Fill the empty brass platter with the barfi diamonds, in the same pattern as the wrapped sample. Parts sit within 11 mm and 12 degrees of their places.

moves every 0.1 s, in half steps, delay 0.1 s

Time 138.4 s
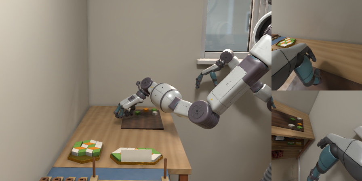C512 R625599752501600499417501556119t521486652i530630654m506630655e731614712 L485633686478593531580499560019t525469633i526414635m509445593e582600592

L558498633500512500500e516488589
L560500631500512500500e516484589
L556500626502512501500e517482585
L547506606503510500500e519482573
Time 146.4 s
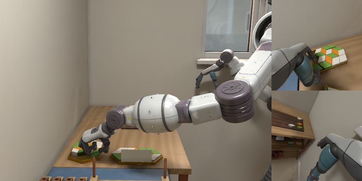C512 R624599752501600500417501556119t521486652i530630654m506630655e731614712 L456634559501593538600500497018t524469633i525416635m509445582e584560491

L535490611500510500500m500500508
L543500633501510498500m500500506
L545500643501510498500m500500505
L547498647500512500500
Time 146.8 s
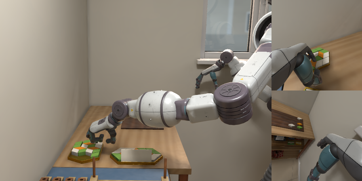C512 R624599752501600499417501556119t521486652i530630654m506630655e731614712 L463632582504593537600500491020t524470633i525414636m509445591e582567498

L547500647500512500500
L547500647500512500500
L547500647501512498500e482546568
L549500648500512500500e481544572
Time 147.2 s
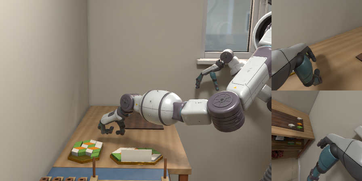C512 R625599752501600500417501556119t521486652i530630654m506630655e731614712 L473632612507593537599500483020t524470633i525414636m509445593e579577511

L548500645502512501500e484544579
L548498645502512501500
L546498646500512500500
L547502647500512500500
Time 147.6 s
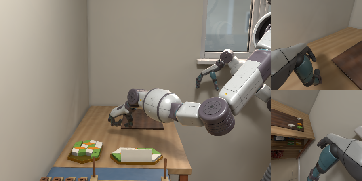C512 R624599752501600500417501556119t521486652i530630654m506630655e731614712 L483632642509593536597500475020t524470633i525414636m509445593e576586528

L547500647500512500500
L548498645500512500500
L547498647500510500500e487522607
L550502646500510500500e489516608
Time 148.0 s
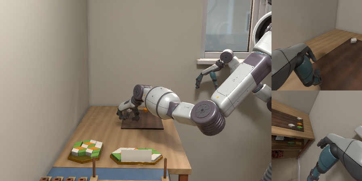C512 R624599752501600500417501556119t521486652i530630654m506630655e731614712 L493632672513593535594499467020t524470633i525414636m509445593e574593550

L547500647502512501500
L547500647502512501500
L548500645500512500500
L548500645500510500500
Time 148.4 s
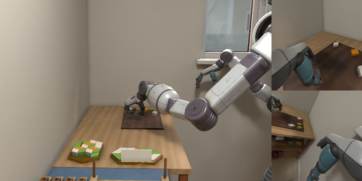C512 R624599752501600500417501556119t521486652i530630654m506630655e731614712 L503632702516593534591499459020t524470633i525414636m509445593e573595574

L548498645502510501500e504490621
L547498644502510501500e506484619
L543500636502510501500e510480617
L539510615502510501500e515482601
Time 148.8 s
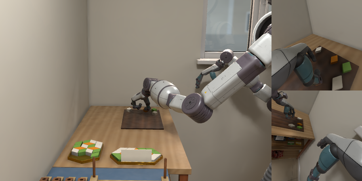C512 R624599752501600500417501556119t521486652i530630654m506630655e731614712 L513632731519592533588499452020t524470633i525414636m509445593e574592599

L529516589502506501500e515484578
L518514555502504501500e512492550
L509512525e509498525
L501506506e503502505
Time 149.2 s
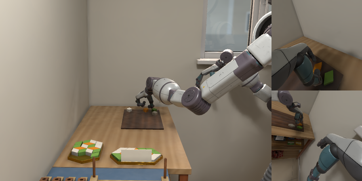C512 R625600752501600499417501556119t521486652i530630654m506630655e731614712 L519635748521593532585499448020t524470633i525414636m509445593e577589611

hold
hold
hold
hold
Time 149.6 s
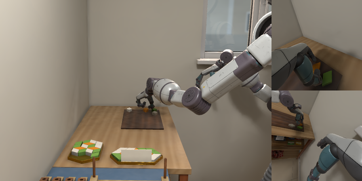C512 R624599752501600499417501556119t521486652i530630654m506630655e731614712 L519635748520592533585500448020t524470633i525414636m509445593e577589611

L500514497500498500500t500497501i501504500
L500524497t500495501i501505500
L501520498498498499500t500496500i501505500
L500506500t500497500i500505500
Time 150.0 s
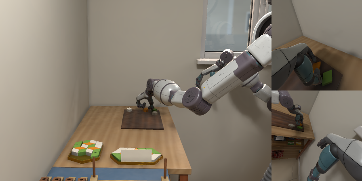C512 R625599752501600499417501556119t521486652i530630654m506630655e731614712 L519638748520592533586500449014t524466634i526418636m509445593e578590611

Lt500503500i500501500
Lt500500498i500503498m500500499
Lt500497498i500503498m500501496
Lt500497499i500503499
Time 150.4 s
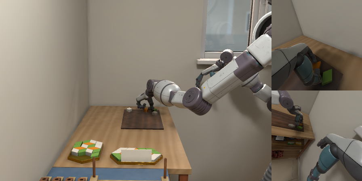C512 R625599752501600499417501556119t521486652i530630654m506630655e731614712 L519639748520593532586499449014t524467633i526421635m509446591e578590611

L500496500t500496499i500504499m500500496
L500480500i501505499m500500496
L497464498t500496498i501506498m500500496
L490456480500496500500m500500496
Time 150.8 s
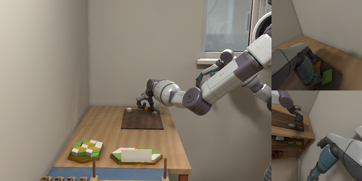C512 R624599752501600499417501556119t521486652i530630654m506630655e731614712 L519636748520593532586499449012t524466633i526421636m509446586e577590610

L483466454500490500500m500500496
L472482422500482500500t500495498m500500496
L461492398500476500500i501507497m500500497e494524417
L453500379500472500500t500494498i501508497m500499497e496526405
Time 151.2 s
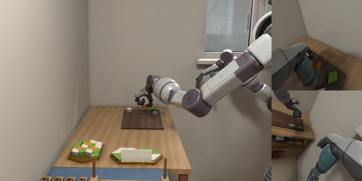C512 R625599752501600499417501556119t521486652i530630654m506630655e731614712 L514630737517593534590500457012t524465633i526421636m509446581e576593599

L449500368500470500500t501493497e501524402
L448504365498468499500m500499499e506522405
L447500367498468499500e506516408
L447502367498468499500i502508496e508512412
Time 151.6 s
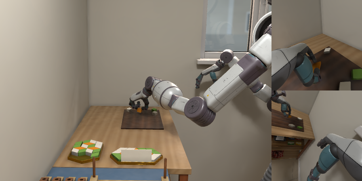C512 R624599752500600499417501556119t521486652i530630654m506630655e731614712 L503630710509592537598500478012t524465633i526421636m509445579e576598579

L448502365498468499500e510510413
L448500365500468500500e510506416
L448504365498468499500e512504420
L447502364498468499500e511500425
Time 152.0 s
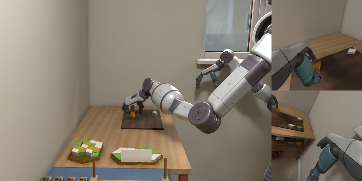C512 R624599752501600499417501556119t521486652i530630654m506630655e731615712 L493630683501592539600499500012t525465633i527421635m509445579e579599561

L447500367498468499500e510496429
L447502367497468500500e510496432
L447502367499468502500e511494437
L447502367498468499500e511492440
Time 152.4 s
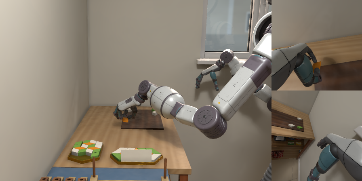C512 R625599752500600499417501556119t521486652i530630654m506630655e731615712 L482630656492592538597499522012t525465633i527421635m509445579e581599547

L447500367498468499500e509490443
L447500367498468499500e508488448
L449502368497468500500e508488451
L449500368499468502500e506486457
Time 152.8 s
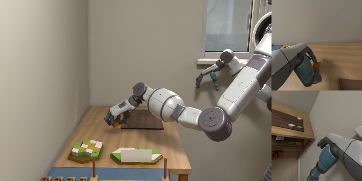C512 R624599752501600499417501556119t521486652i530630654m506630655e731614712 L471630628485592535590498544012t525465633i527421635m509445579e583596536

L449502368499468502500e504486460
L449502368500468500500e502484466
L446498368498466499500e498484470
L447500367497466500500e494484475
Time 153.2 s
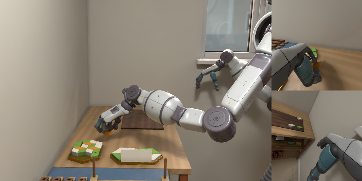C512 R625599752500600499417501556119t521486652i530630654m506630655e731614712 L460630601477592531578498563012t525465633i527421635m509445579e583593528

L449502368497468500500e493484477
L449498371499468502500e491480483
L450500376499470502500e487480487
L458514395497474500500
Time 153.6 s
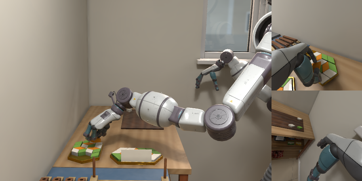C512 R624599752500600499417501556119t521486652i530630654m506630655e731614712 L449630574471592525562498579012t525465633i527421635m509445579e582589524

L469526420498480499500
L480522454498488499500
L489512476499494502500
hold
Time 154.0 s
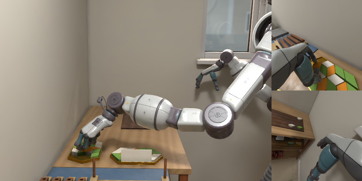C512 R624599752501600499417501556119t521486652i530630654m506630655e731614712 L442634559469593521552498586012t525465633i527421635m509445579e580588525

L501502498499498502500
hold
hold
L499500502
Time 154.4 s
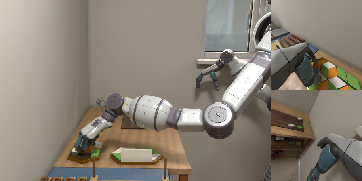C512 R625599752501600499417501556119t521486652i530630654m506630655e731614712 L443634558468593520551499586012t525465633i527421635m509445579e581589525

hold
hold
hold
L500502500
L497506500498498499500
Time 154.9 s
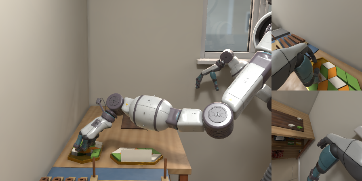C512 R625599752501600499417501556119t521486652i530630654m506630655e731614712 L442634559468593520551499586012t525465633i527421635m509445579e580589525

L497514500
L499520502500498500500
L502520504
L502512507
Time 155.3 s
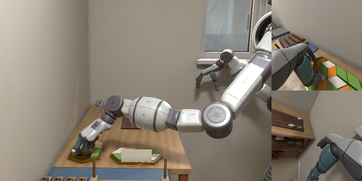C512 R624599752501600499417501556119t521486652i530630654m506630655e731614712 L442638559468593519550499587012t525465633i527421635m509445579e580590527

hold
hold
hold
L500502500t500496499i500504499
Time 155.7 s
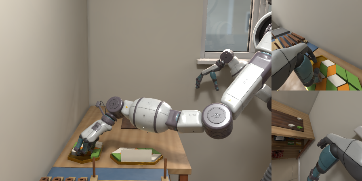C512 R624599752501600499417501556119t521486652i530630654m506630655e731614712 L442638560468593519550499587012t525465633i527421635m509445579e580590527

Lt499500500i500501500
Lt500501500i500499500
L500496500
L500486500t500502500i500498500
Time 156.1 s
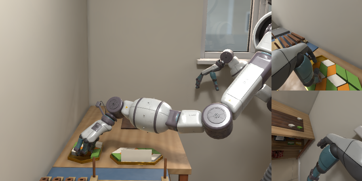C512 R625599752501600499417501556119t521486652i530630654m506630655e731614712 L442638560468593519550499587013t524466634i527421636m509445579e580590527

L502474504t500503500i499496500m500501503
L510472520500502500500t500504500i499494500m500501507e498494493
L521478545500504500500t500502500m500502509
L535488576500506500500m500500508
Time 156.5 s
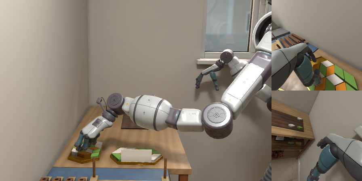C512 R624599752501600499417501556119t521486652i530630654m506630655e731614712 L444633564468593520551499586019t524470634i526415636m509446586e580589526

L548496601500508500500t500499500m500500506
L557500621500510500500m499499504e511526531
L561500630498512499500e510526536
L563500634501512498500e508528545
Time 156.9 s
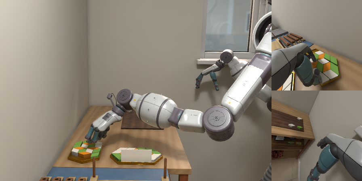C512 R624599752501600499417501556119t521486652i530630654m506630655e731614712 L455633587469593521557500582019t524469634i526414636m508446592e583595532

L563500634501510498500m500500501e509528553
L563500634501510498500e507526556
L563498634500512500500e506524561
L564504632500512500500e508526565
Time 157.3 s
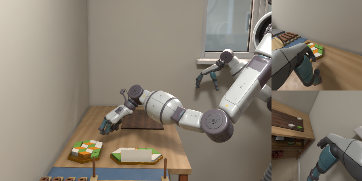C512 R624599752501600499417501556119t521486652i530630654m506630655e731614712 L468633614471593524563499578019t524469634i526414636m508446593e585600543

L563500634500512500500e507522569
L563500634501512498500e504518572
L563502634501512498500e506518576
L561500632501512498500e506516579
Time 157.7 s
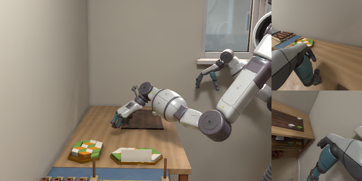C512 R624599752501600500417501556119t521486652i530630654m506630655e731614712 L481633641473593526569499573019t524469634i526414636m508446593e586605558

L563500634500510500500e507514582
L563498634500510500500e507510585
L563502634500512500500e510506587
L563500634501512498500e512502588
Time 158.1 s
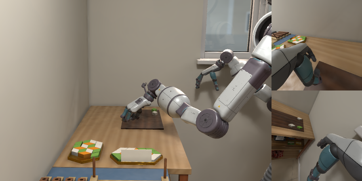C512 R624599752501600500417501556119t521486652i530630654m506630655e731614712 L494633668475593528574500567019t524469634i526414636m508446593e588607575

L563500634501512498500e513500590
L564500632500512500500e515498591
L564500632500510500500e517494592
L563498634502510501500e517488595
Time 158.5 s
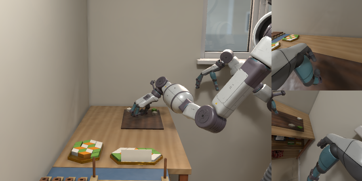C512 R624599752501600500417501556119t521486652i530630654m506630655e731614712 L507633696478593530579499561019t524469634i526414636m508446593e591606594

L563500634502512501500e520486595
L563500634500512500500e521482596
L564498632501512498500e523476597
L562500631501510498500e521470596
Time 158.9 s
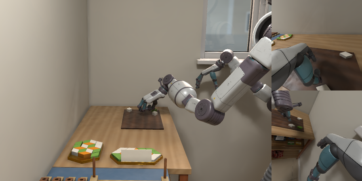C512 R624599752501600500417501556119t521486652i530630654m506630655e731614712 L521633723480593531584499555019t524469634i526414636m508446593e595602614

L559500625502510501500e498456583
L552510605502510501500e479450562
L538514578502508501500e473450545
L523514549e479464527
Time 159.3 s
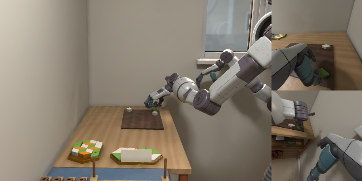C512 R625599752501600500417501556119t521486652i530630654m506630655e731614712 L531634745481593533587500550019t524469634i526414636m508446593e593593629

L510510523501502498500e484480513
L503506505
hold
hold
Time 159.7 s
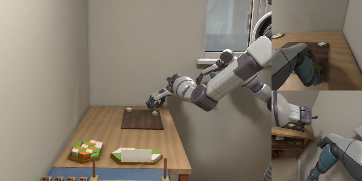C512 R624599752501600500417501556119t521486652i530630654m506630655e731614712 L533635748482593533587500549019t524469634i526414636m508446593e592590631

hold
hold
L498512499t500499500i500502500e494498498
L500520497t500495500i500505500e491496495
L500518497i500505500
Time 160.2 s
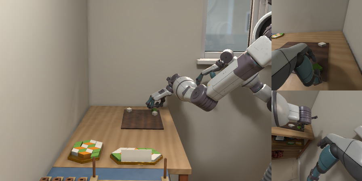C512 R625599752501600499417501556119t521486652i530630654m506630655e731614712 L533637748482593533587500549018t524469634i526415636m508446593e591590630

Li501505500
L500500500i501505500
Lt500501499i500502499
Lt500498498i500504497m500500497
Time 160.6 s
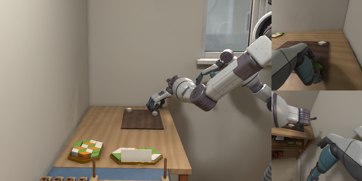C512 R625599752501600499417501556119t521486652i530630654m506630655e731614712 L533638748482592533587499549013t524466634i526420636m508446593e590590630

Lt501494497i501506496m500501496
L500496500m500500496
L500480500t501492497i501508497m500500496
L498464496i501508498m501500496
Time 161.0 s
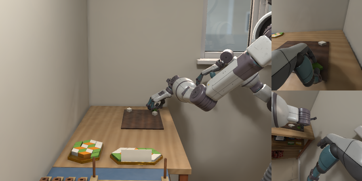C512 R624599752501600499417501556119t521486652i530630654m506630655e731614712 L533637748482593533587499549012t524466633i526421635m508446588e590590630

L490458480500502500500m501500496
L480466454500504500500m500500496
L462482419500506500500e459518417
L452494393500508497500m500500496e453524389
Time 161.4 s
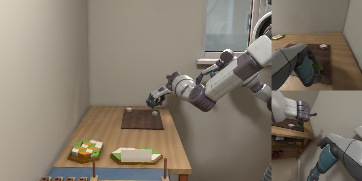C512 R625599752501600499417501556119t521486652i530630654m506630655e731614712 L530630742482592534588500547012t524465633i526421636m509446583e585591621

L442500373500510497500e453524369
L440500363500510500500e459520358
L437500361500510500500m500499498e463510353
L438500362500512500500e469502356
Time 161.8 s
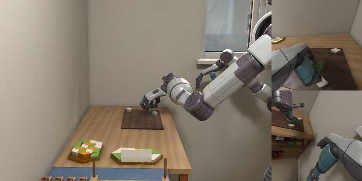C512 R624599752500600499417501556119t521486652i530630654m506630655e731614712 L519630716484592535591500541012t524465633i526421636m509446580e576595593

L438502359498512499500e473494357
L438500359500510500500e477486357
L438500359501510498500e482478358
L438502362501510498500e487472362
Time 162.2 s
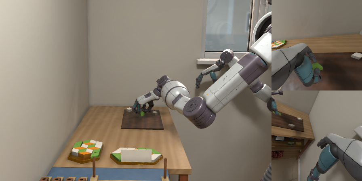C512 R624599752500600499417501556119t521486652i530630654m506630655e731614712 L506630688487593536594500534012t524465633i526421636m509445579e572593564

L437500361500510500500e491464366
L439500360498510499500e496456369
L439498360500512500500e499450372
L438500362500512500500e503444377
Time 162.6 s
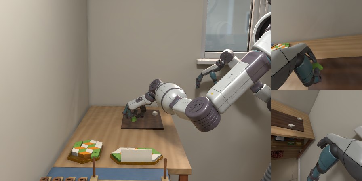C512 R624599752500600499417501556119t521486652i530630654m506630655e731614712 L494630660490593536596500527012t524465633i526421636m509445579e570584537

L439504360500510500500e505440384
L437498361501510498500e507434391
L439502360501510498500e509430398
L437498361500510500500e510426406
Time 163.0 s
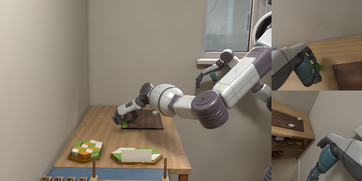C512 R624599752500600499417501556119t521486652i530630654m506630655e731615712 L481630632493593537598499520012t524465633i526421636m509445579e571571515

L438498359500510500500e510426416
L438500359500510500500e510426426
L439502360500510500500
L438500362500510500500
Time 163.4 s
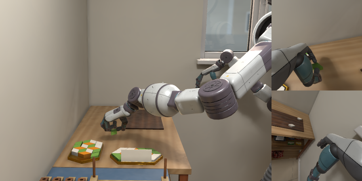C512 R625599752500600499417501556119t521486652i530630654m506630655e731614712 L469630603496593537599500512012t524465633i526421636m509445579e573557500

L439500360500510500500
L439500360500510500500
L440500363500510500500
L440502369502510501500
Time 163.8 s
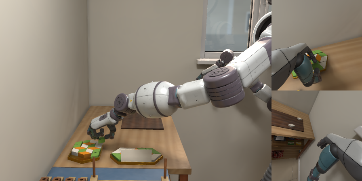C512 R625599752500600499417501556119t521486652i530630654m506630655e731614712 L456630575499593537600499505012t524465633i526421636m509445579e574546493

L450510389502508501500
L461520413500506500500
L478522450
L489514476
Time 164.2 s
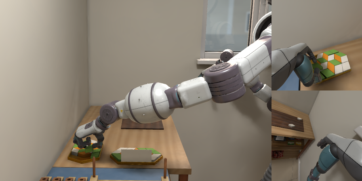C512 R625599752501600499417501556119t521486652i530630654m506630655e731614712 L447633554501593538600499499012t524465633i526421636m509445579e573546493

L496504492
hold
hold
hold
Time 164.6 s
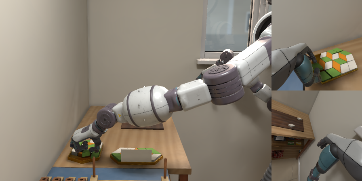C512 R625599752501600499417501556119t521486652i530630654m506630655e731614712 L446634552501593538600500499012t524465633i526421636m509445579e573547494

hold
L500504500499502502500
L501508498499504502500
L501516498
